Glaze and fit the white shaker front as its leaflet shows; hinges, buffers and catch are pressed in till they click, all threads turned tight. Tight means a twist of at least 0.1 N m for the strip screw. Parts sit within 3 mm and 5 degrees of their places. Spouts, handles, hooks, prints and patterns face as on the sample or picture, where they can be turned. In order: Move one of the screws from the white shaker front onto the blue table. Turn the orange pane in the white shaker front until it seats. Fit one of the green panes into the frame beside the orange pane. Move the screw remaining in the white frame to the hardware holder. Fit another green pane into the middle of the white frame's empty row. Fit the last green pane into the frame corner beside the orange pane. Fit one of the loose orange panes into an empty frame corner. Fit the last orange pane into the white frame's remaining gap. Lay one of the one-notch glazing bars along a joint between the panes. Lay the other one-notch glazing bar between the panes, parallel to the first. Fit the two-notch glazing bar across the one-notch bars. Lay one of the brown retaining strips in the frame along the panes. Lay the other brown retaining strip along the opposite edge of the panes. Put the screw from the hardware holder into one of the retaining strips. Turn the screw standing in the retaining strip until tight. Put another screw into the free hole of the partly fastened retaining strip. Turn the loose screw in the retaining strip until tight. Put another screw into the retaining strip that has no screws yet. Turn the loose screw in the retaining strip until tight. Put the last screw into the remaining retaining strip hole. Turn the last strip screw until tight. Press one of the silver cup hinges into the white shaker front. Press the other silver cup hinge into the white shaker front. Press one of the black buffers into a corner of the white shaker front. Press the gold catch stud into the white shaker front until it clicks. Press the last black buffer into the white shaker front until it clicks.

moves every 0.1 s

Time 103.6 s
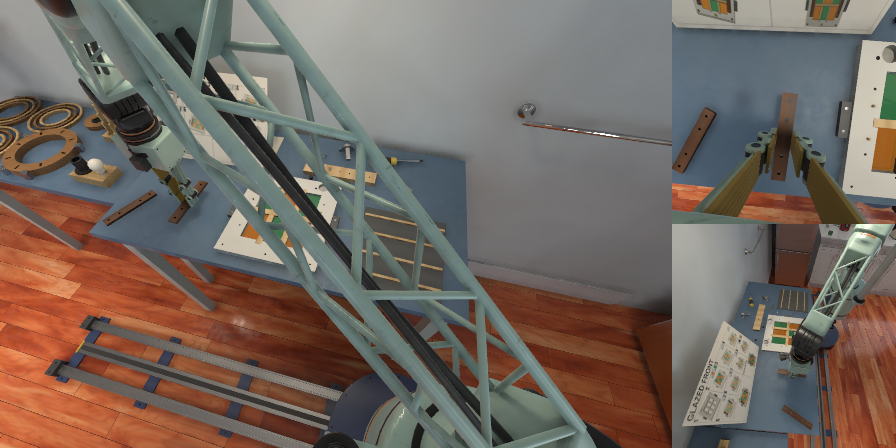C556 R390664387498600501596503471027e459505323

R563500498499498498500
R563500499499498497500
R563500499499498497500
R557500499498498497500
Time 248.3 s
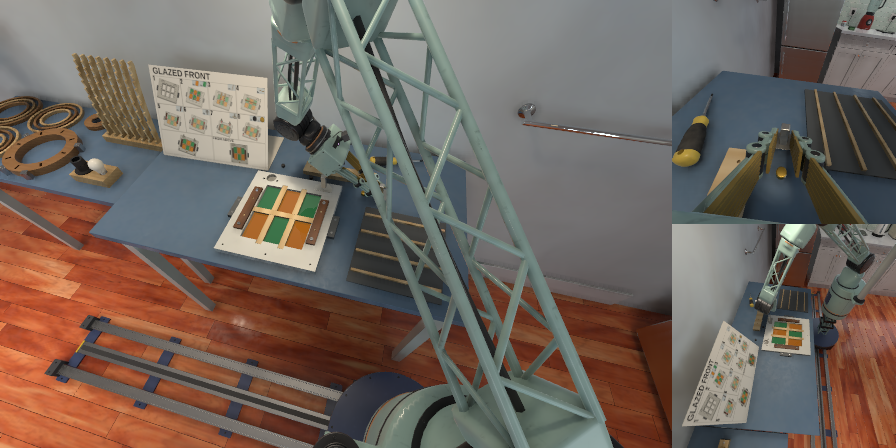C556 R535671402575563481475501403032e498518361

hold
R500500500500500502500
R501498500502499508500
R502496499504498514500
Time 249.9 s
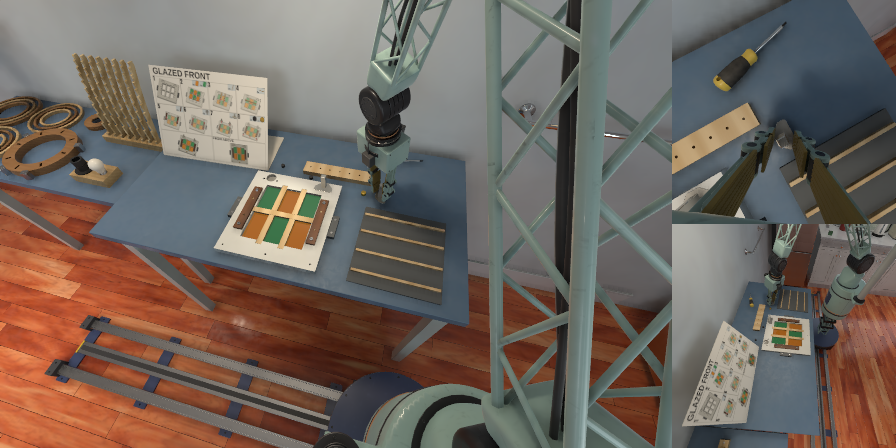C556 R539670400511599509565500424036e537480342

R501501500497482504500
R501501500496481503500
R500501501496480503500
R500501501496480503500
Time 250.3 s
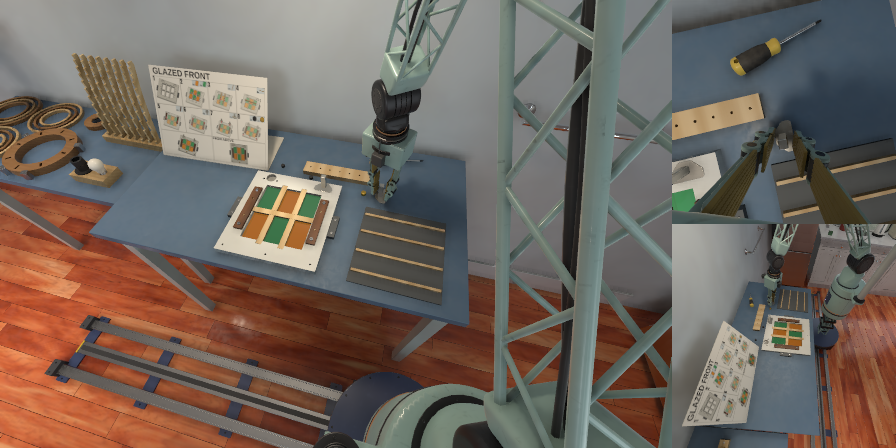C556 R539671401504600506584500445036e542481343

R501501500496479503500
R501501500495478503500
R501503501496481502500
R500504501498487501500
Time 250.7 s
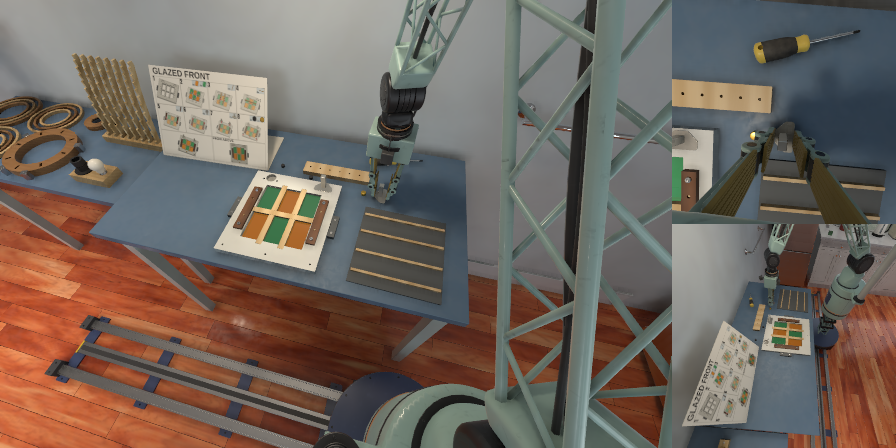C556 R540672401500600501596500472036e545482345

R500504499499494500500
hold
hold
R500501500
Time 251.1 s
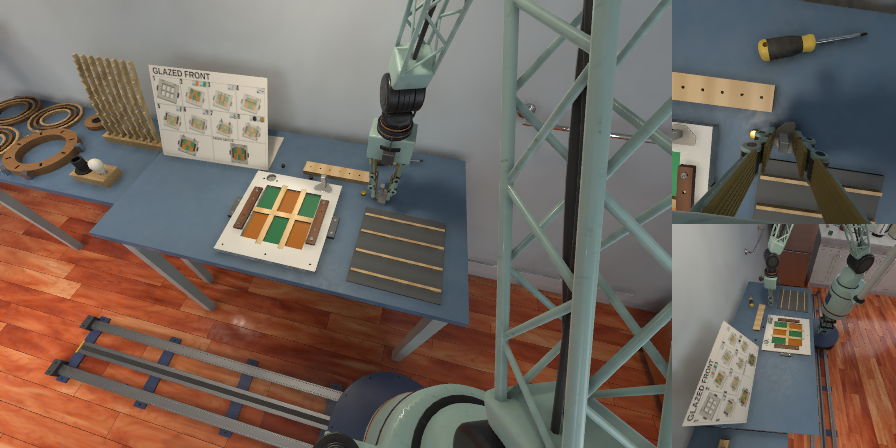C556 R540672401500600500597500475036e545483346

hold
R500501500500500500464
hold
hold
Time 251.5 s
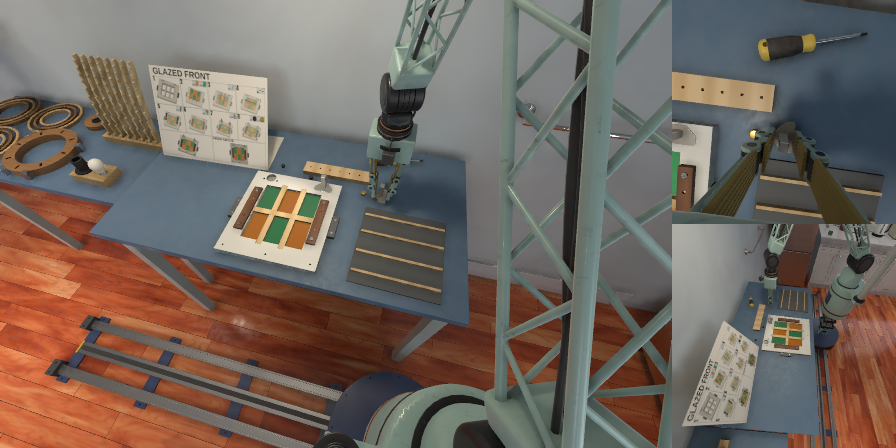C556 R540672401500600500597500475034e545483346

hold
hold
hold
R500500500
hold
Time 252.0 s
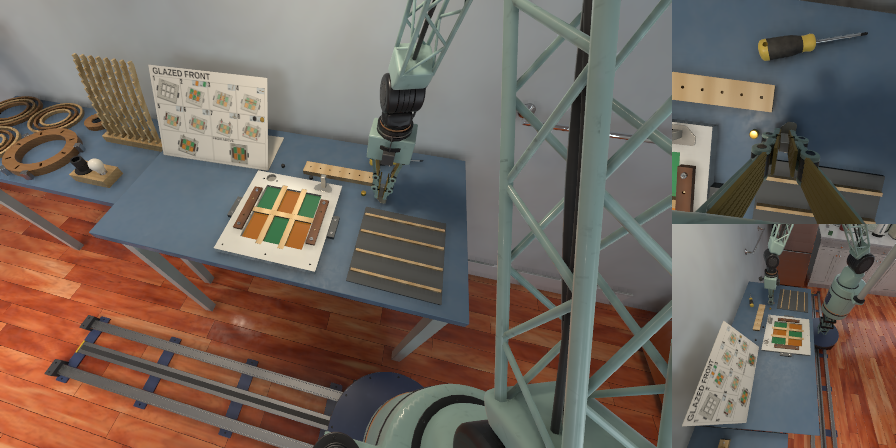C556 R540672401500600500597500475014e545483346

R500494500
R500485500
R498471500500501500500
R495457501499502500500
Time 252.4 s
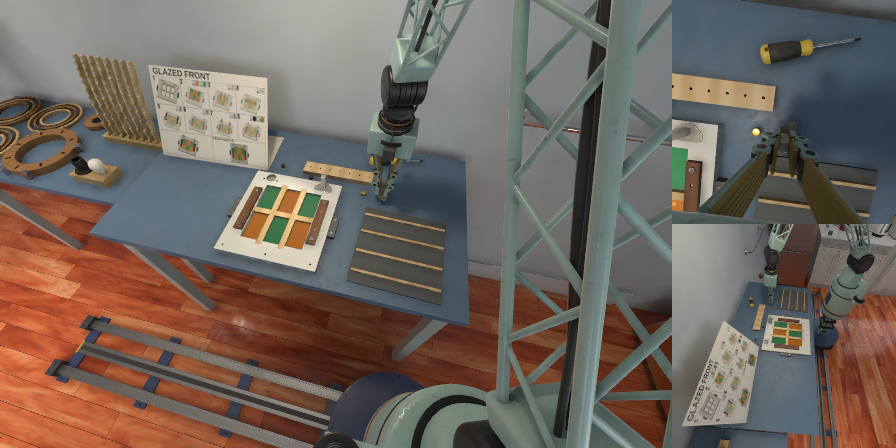C556 R539666401500600501597500475014e545479341

R484452503499507500500
R468458507499515500500
R454473510499522500500
R444489512499526500500
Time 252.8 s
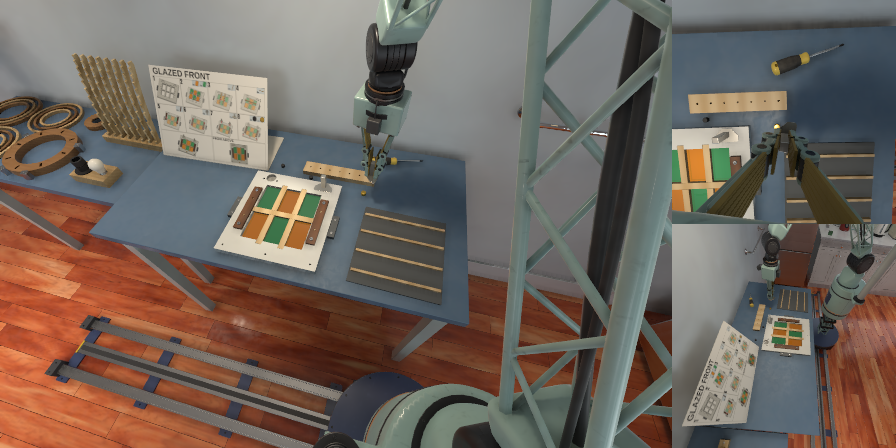C556 R527648403501600500589499455014e539471332

R439499514500528501500
R437502514501529502500
R437500513501529502500
R437500513501529502500
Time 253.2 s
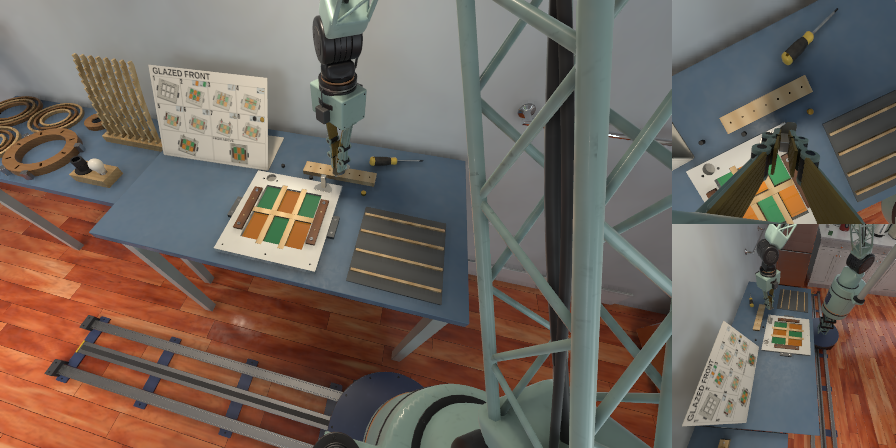C556 R501647409502600500562499422014e523476334

R438501513501530502500
R438501513501530502500
R438501513501529502500
R437502513501529502500
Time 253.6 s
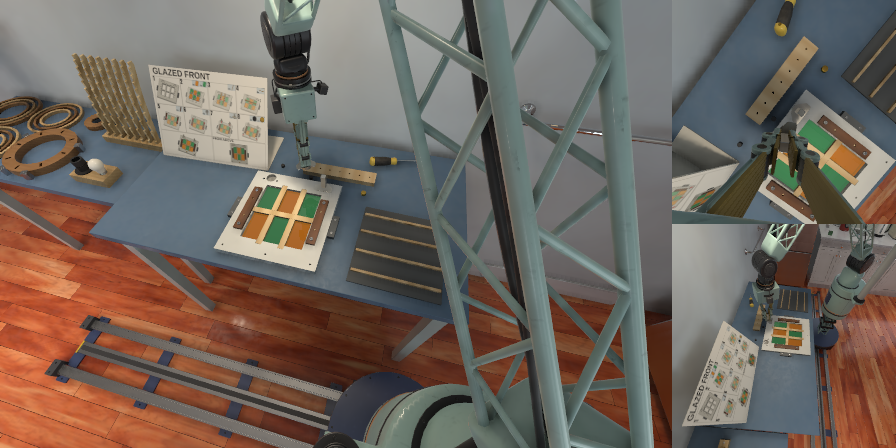C556 R474647414502600499522499402014e509483336

R440502512501528502500
R445502512502526502500
R455507510502521502500
R469513507501514502500
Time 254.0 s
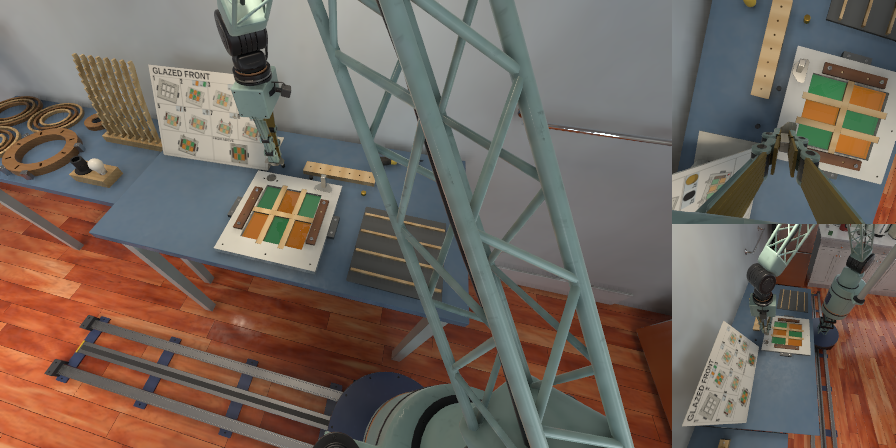C556 R451649419502600499484500401014e495492339

R482519505501508502500
R492521503501504502500
R497522501
R500522500
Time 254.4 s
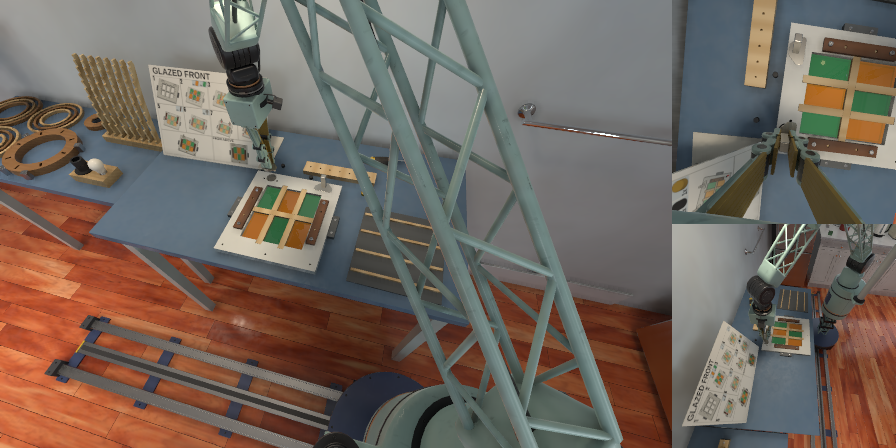C556 R446657420501600500476500403014e491498342

R500522500
R500520500
R500514500
hold
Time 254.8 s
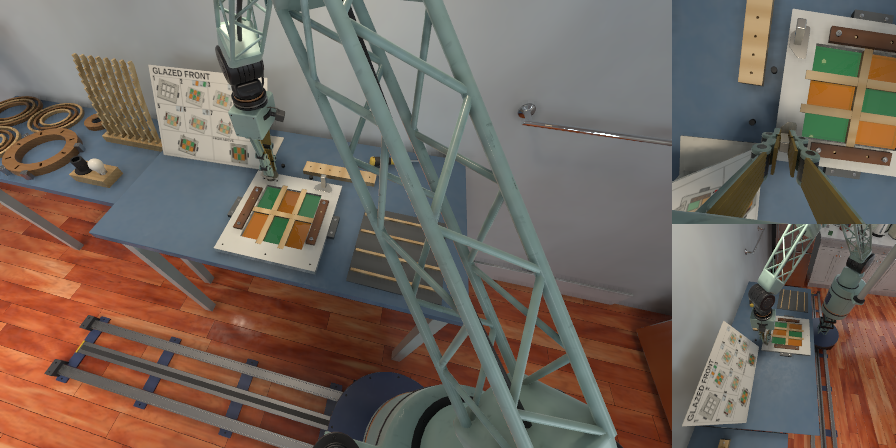C556 R446665420500600500476500403014e490502345

R500501500
hold
hold
R500503500
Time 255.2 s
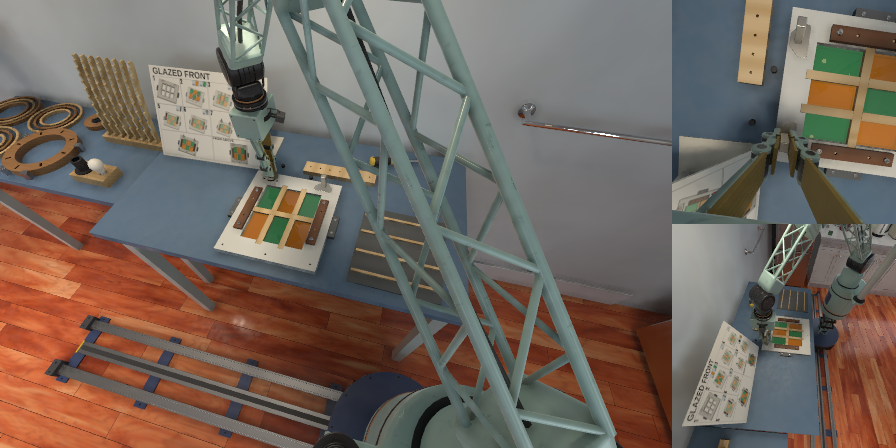C556 R446666420500600500476500403014e490502345

R499506500
R499507500
R500505500
R500504500
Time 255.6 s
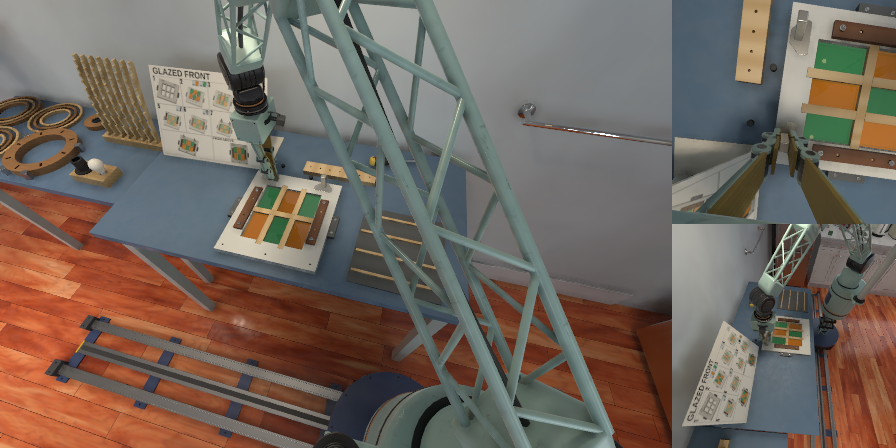C556 R445668420500600500476500403014e489504346

R500505500
hold
hold
R500503500
R500506500
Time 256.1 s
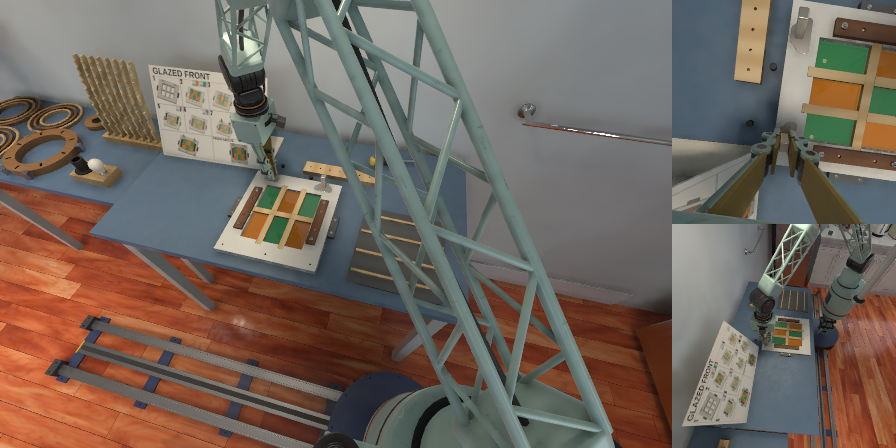C556 R445670421500600500476500403014e489504346

R500509500500501500500
R500512500
R500515500
R500517500
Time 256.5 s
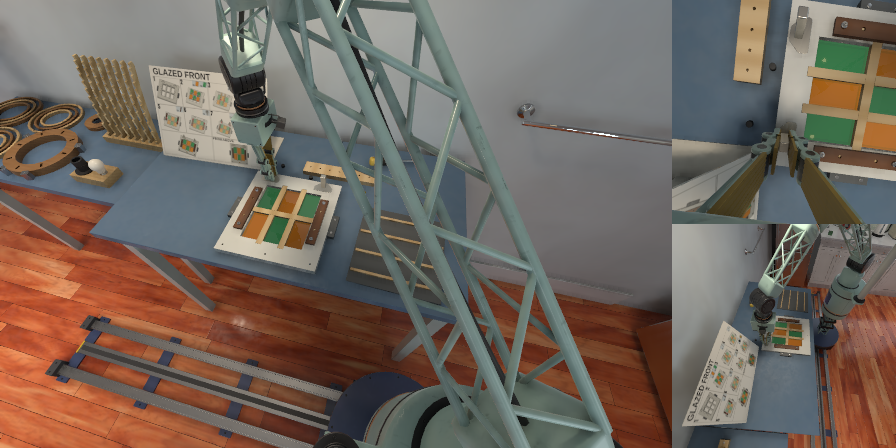C556 R445670421500600500476500403014e488505347

R500518500
hold
R500513500
R500509500
R500507500
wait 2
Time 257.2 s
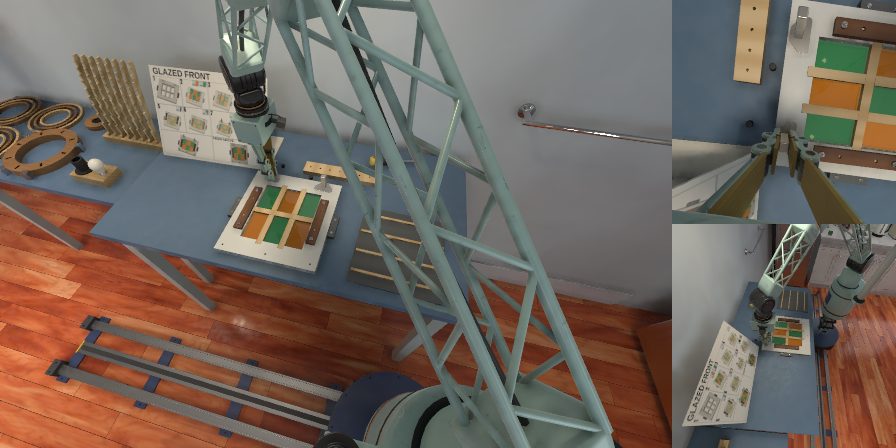C556 R445670421500600500476500403014e489504347

R499507500500500500510
R499507500500500500504
hold
R500507500
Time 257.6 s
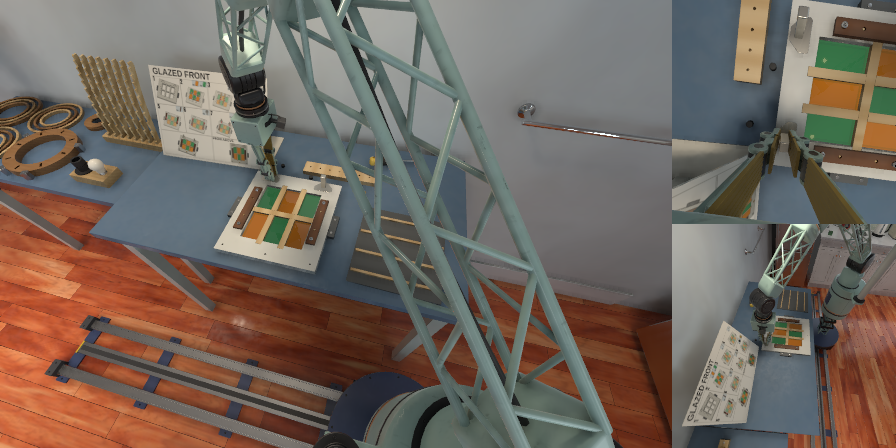C556 R445670421500600500476500403017e488505347

hold
hold
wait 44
R500506500
R499503500
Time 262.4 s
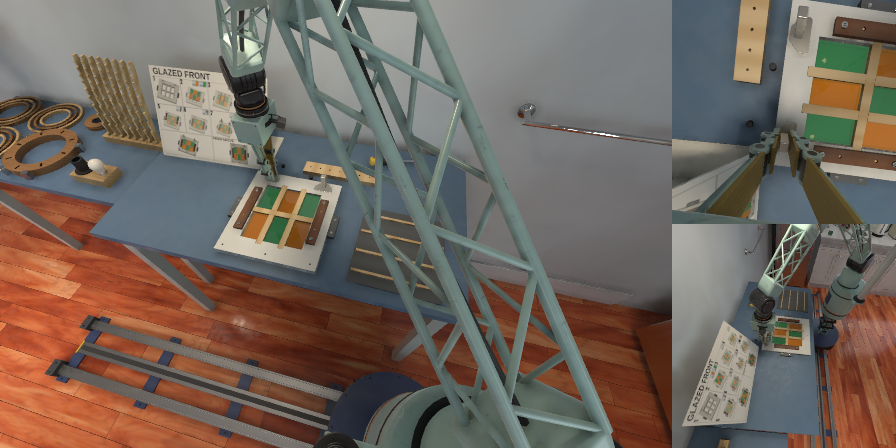C556 R445670421500600500476500403017e489505347

R499501500
R500500500
R500500500
hold
hold
R500500500500500500493
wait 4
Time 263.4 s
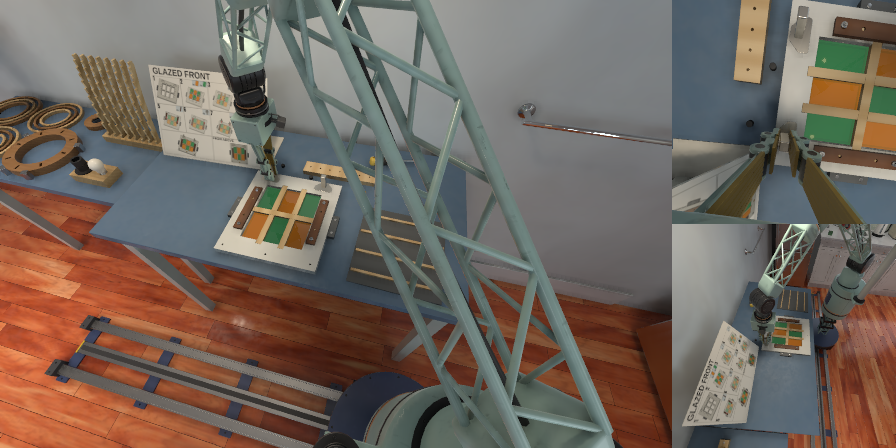C556 R445670420500600500476500403018e489504346

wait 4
R500500500500500500496
hold
hold
R500499500
R500498500
hold
hold
hold
R500498500500500500510
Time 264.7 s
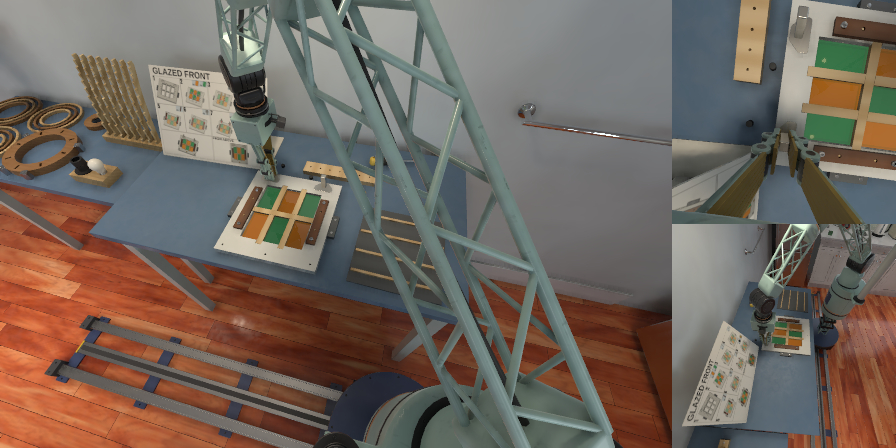C556 R445670420500600500476500403014e489504346

R500498500500500500508
hold
hold
R500496500
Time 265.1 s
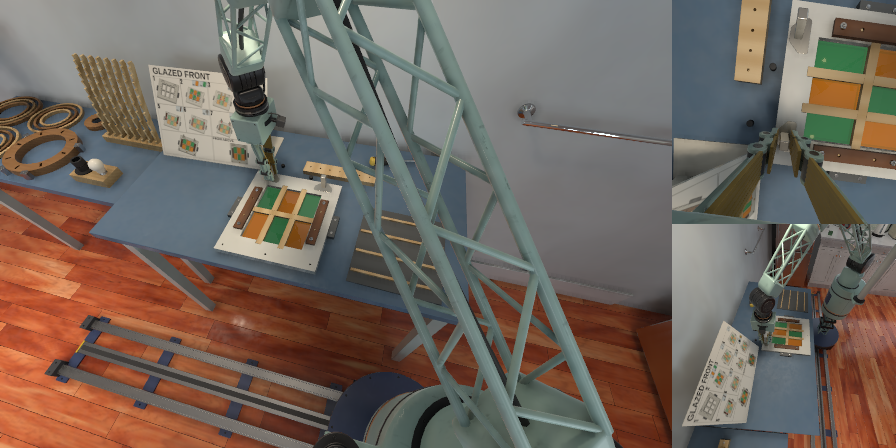C556 R445669420500600500476500403023e489504346

R500487500
R500473500
R500460500
R495456501
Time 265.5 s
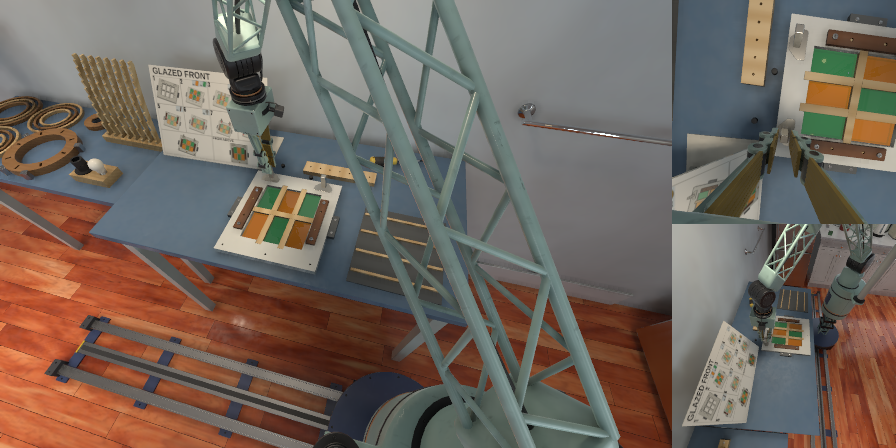C556 R445661420500600501476501403023e491498342

R485460504
R473475507
R461492509
R460503510
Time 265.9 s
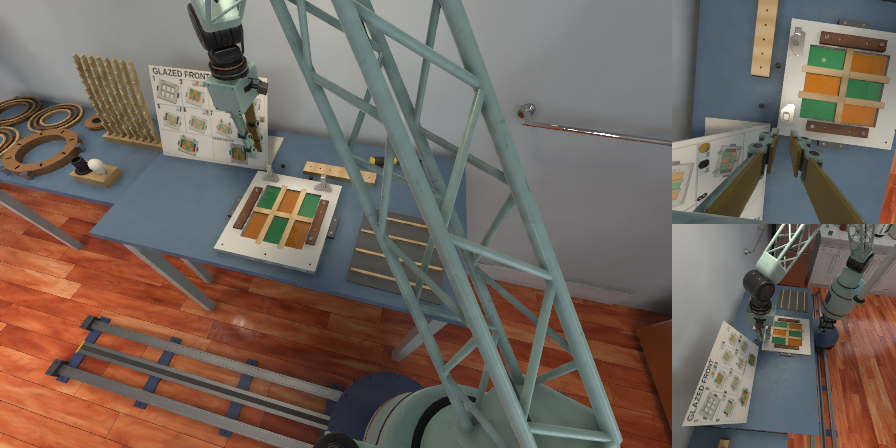C556 R435646423500600500476500403023e488497340

R469506508
R482503504
hold
R498502501
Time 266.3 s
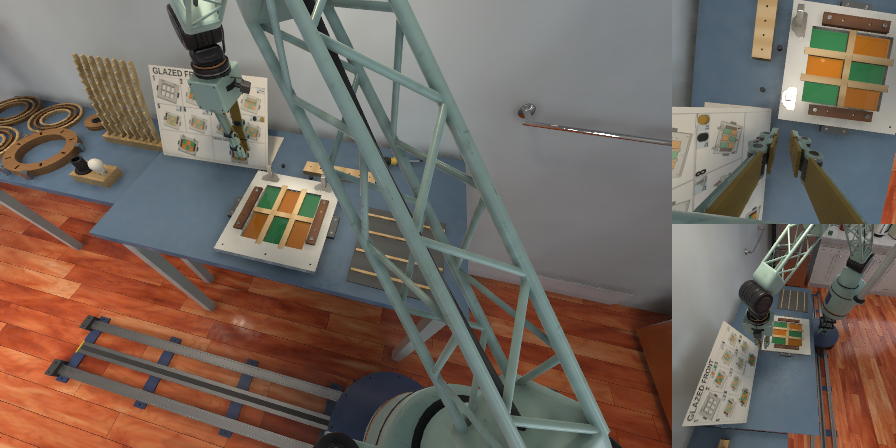C556 R426648425501600500476500403023e482503341

hold
hold
B500496500
B500487500
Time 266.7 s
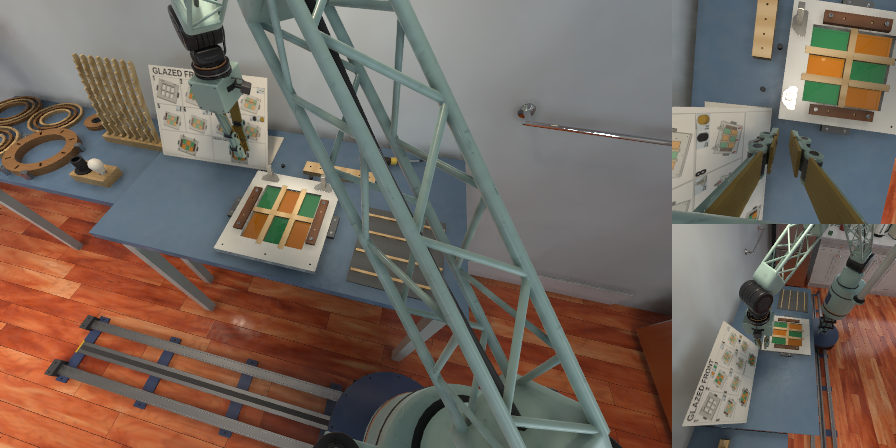C556 R426648425500600500476500403023e483503341

B500474500
B500462500
B500452500
B500445500
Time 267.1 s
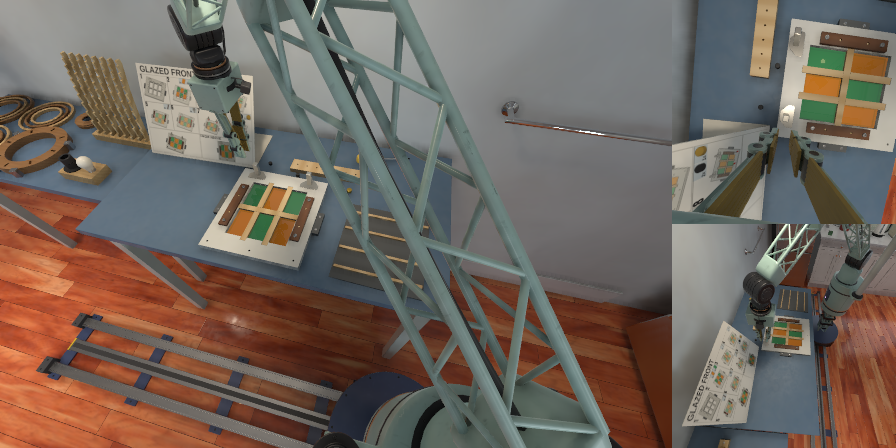C556 R426648425501600500476500403023e482503341

B499442500
B499443499
B500447499
B500455500
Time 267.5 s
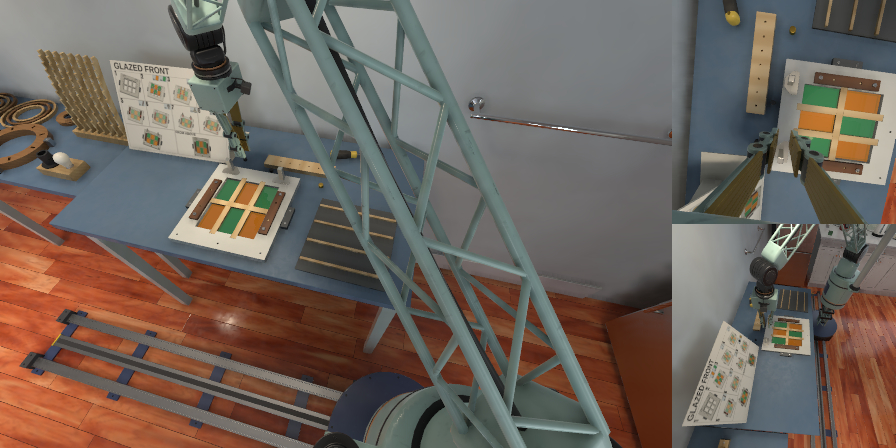C556 R426648425500600500476500403023e482503341

B500466500
R499500500 B500479500
B500491500
hold
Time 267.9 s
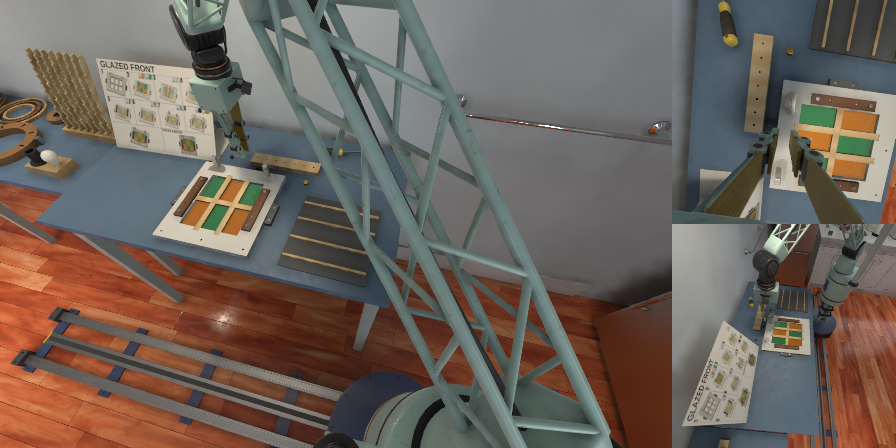C556 R426648425499600500476500403023e483502341

hold
hold
hold
hold
